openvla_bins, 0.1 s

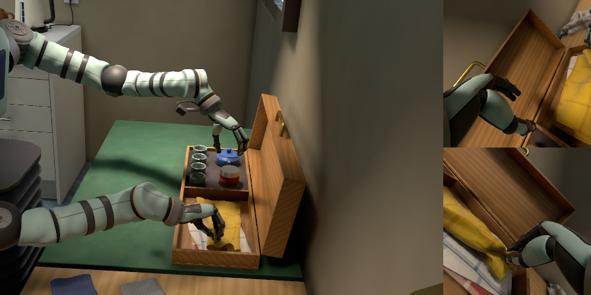R -13 203 1156, 43 77 46, 88 -48 -2, 0, tips 13 31 106, 19 41 105, 3 40 106. L 21 8 1316, 8 94 32, -89 -8 45, 50, tips 13 -8 104, 18 -71 105, 3 -71 105. Base. Camera 1483, 8 -91 -40

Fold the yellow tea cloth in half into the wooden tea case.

129 123 127 128 128 125 0 128 128 128 128 128 128 128 128 128 128 128 128 128 128 128 158 128 128 128 128 128 128 128 128 128 128 128 128
